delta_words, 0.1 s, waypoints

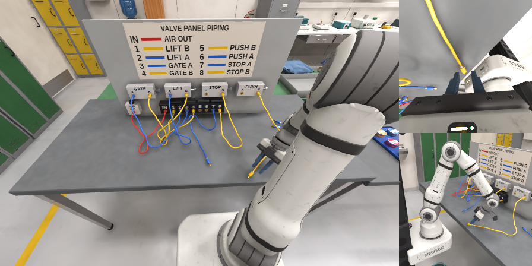R 254 549 323, -44 85 -29, 54 0 -84, 28. Base. Head -3 46. Camera 597, 0 72 70, 100 0 0

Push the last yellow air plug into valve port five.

R left 13 up 1 away 4 ccw 2 B500500500 E501500
